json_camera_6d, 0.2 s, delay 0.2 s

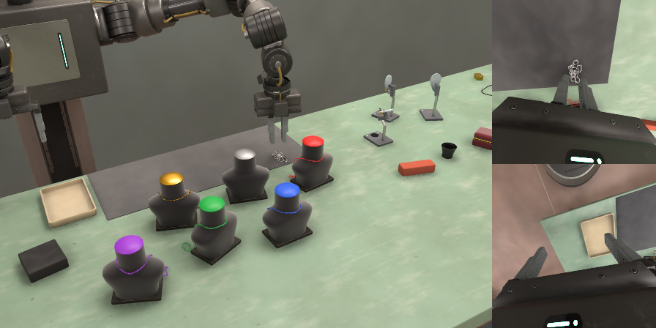R -518 -49 1117, 3 85 53, 92 -24 32, 110. L 83 -69 1290, 5 87 50, 99 -12 11, 20. Camera 684, -3 -85 -53
{"right": {"position": [-0.518, -0.049, 1.117], "rotation": [-0.397, -0.472, 0.787, 0.917, -0.236, 0.321], "gripper": 0.110}, "left": {"position": [0.083, -0.069, 1.290], "rotation": [-0.157, -0.483, 0.861, 0.986, -0.120, 0.113], "gripper": 0.020}}

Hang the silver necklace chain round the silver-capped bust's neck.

{"right": {"position": [-0.518, -0.049, 1.117], "rotation": [-0.397, -0.472, 0.787, 0.917, -0.236, 0.321], "gripper": 0.110}, "left": {"position": [0.082, -0.073, 1.309], "rotation": [-0.150, -0.517, 0.843, 0.988, -0.106, 0.111], "gripper": 0.020}}
